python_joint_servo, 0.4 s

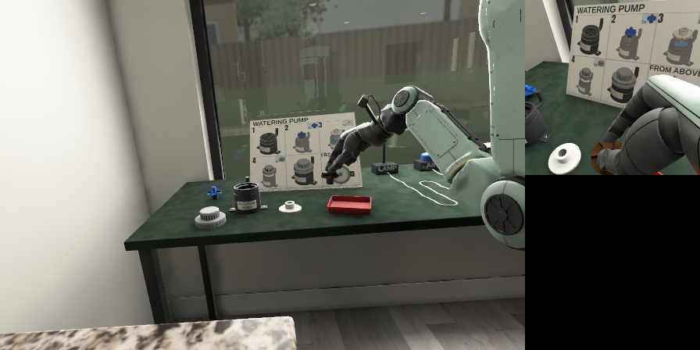R joints 48 -17 138 30 -78 21, 437 -156 910, 48 42 -77, 66 -75 0, 1, tips 20 41 148, 22 68 150, 8 53 76, -14 51 67. Torso joints 615. Base. Camera 83 564 1104, 63 -73 -25, -77 -63 -9
arm.servo_j([0.832, -0.293, 2.414, 0.532, -1.368, 0.364])
arm.gripper.move(0.001)
arm.move_thumb(0.020, 0.041, 0.148)
arm.move_index(0.022, 0.068, 0.150)
arm.move_middle(0.008, 0.053, 0.076)
arm.move_ring(-0.014, 0.051, 0.067)
torso.move(0.615)
base.move(0.000, 0.000, 0.000)

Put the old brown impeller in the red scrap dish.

arm.servo_j([1.113, -0.293, 2.317, 0.759, -1.499, 0.035])
arm.gripper.move(0.000)
arm.move_thumb(0.021, 0.050, 0.145)
arm.move_index(0.024, 0.059, 0.147)
arm.move_ring(-0.013, 0.051, 0.067)
